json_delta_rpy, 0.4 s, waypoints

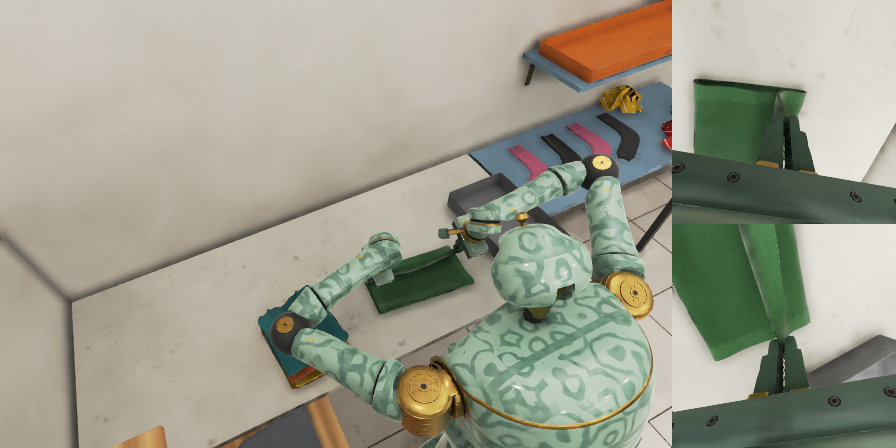R 486 -137 892, 34 -3 -94, 93 -10 34, 4. L 523 129 892, 36 -4 -93, 93 -10 36, 4. Base. Camera -97 463 1914, 62 -24 -75, -42 -90 -6

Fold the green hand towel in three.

{"right": {"position": {"x": -26.1, "y": 3.3, "z": -24.3}, "rotation": {"roll": -1.0, "pitch": -7.2, "yaw": 0.1}, "grip": 0.00}, "left": {"position": {"x": -23.8, "y": 3.4, "z": -23.3}, "rotation": {"roll": -0.9, "pitch": -7.8, "yaw": 0.1}, "grip": 0.00}}
